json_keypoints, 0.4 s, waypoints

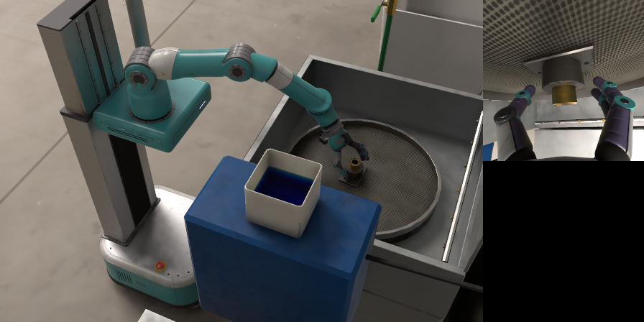R 709 97 843, 63 -18 -76, 33 94 5, 81, tips 0 -48 122, 10 47 123, -10 47 123. Camera 930 -1085 2112, -31 61 -73, 90 42 -4
{"arm": {"points": [633.9, 118.0, 934.2, 692.4, 49.3, 840.4, 725.7, 144.2, 845.8], "thumb": [0.0, -47.8, 122.0], "index": [9.7, 47.4, 123.0], "middle": [-9.7, 47.0, 123.2]}}

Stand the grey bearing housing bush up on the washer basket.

{"arm": {"points": [604.3, 126.8, 984.6, 662.7, 57.8, 890.9, 696.2, 153.2, 896.3], "thumb": [0.0, -48.9, 122.0], "index": [9.7, 48.2, 122.8], "middle": [-9.7, 46.7, 123.1]}}
